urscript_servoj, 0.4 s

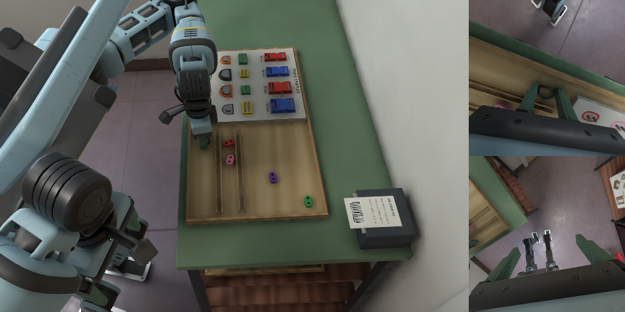R joints 162 40 -84 106 -52 109 -105, 396 -173 311, 0 0 -100, 0 -100 0, 110. L joints 127 71 -92 140 -89 89 -84, 356 280 24, 0 0 -100, -46 89 0, 35. Torso joints 294. Base. Camera 641 -337 907, -17 55 -82, 96 27 -2
servoj([2.8285, 0.6899, -1.4613, 1.8458, -0.9031, 1.9049, -1.8392]) # right
rq_move(0) # right
servoj([2.2177, 1.2406, -1.6135, 2.4476, -1.5569, 1.5586, -1.4589]) # left
rq_move(173) # left
set_torso([0.294])
set_base([0.000, 0.000, 0.0000])

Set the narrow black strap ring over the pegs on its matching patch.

servoj([2.2475, 1.2411, -1.5812, 2.4444, -1.5060, 1.5902, -1.4355]) # left
rq_move(255) # left
set_base([0.000, 0.000, -0.0001])
